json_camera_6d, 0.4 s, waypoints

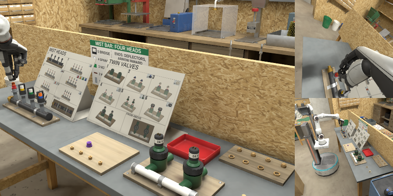R -654 -110 1492, 0 94 35, -8 -35 93, 21, tips 21 45 176, 34 86 178, 9 87 178, -15 61 79, -32 59 72. Base. Camera 581, 0 -94 -35
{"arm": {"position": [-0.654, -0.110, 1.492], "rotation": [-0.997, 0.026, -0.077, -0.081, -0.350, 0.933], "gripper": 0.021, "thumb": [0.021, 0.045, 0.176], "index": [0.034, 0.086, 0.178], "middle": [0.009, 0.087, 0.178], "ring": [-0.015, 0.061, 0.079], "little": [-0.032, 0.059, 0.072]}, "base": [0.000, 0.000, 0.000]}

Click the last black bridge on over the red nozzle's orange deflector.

{"arm": {"position": [-0.654, -0.101, 1.495], "rotation": [-0.997, 0.025, -0.077, -0.081, -0.350, 0.933], "gripper": 0.006, "thumb": [0.022, 0.065, 0.170], "index": [0.032, 0.077, 0.175], "middle": [0.009, 0.076, 0.173], "ring": [-0.015, 0.061, 0.079], "little": [-0.031, 0.059, 0.072]}, "base": [0.000, 0.000, 0.000]}
